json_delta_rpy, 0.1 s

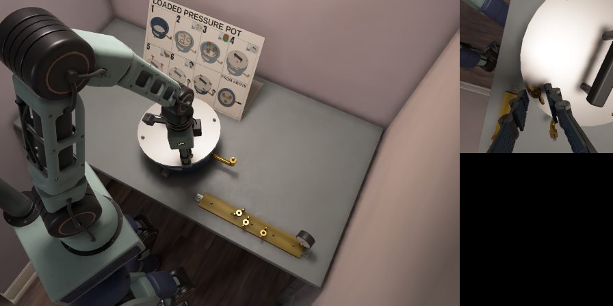R 334 53 146, 0 0 -100, 56 83 0, 32. Camera 124 -408 1072, 30 37 -88, 78 -62 0

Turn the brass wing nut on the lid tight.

{"arm": {"grip": 0.07}}
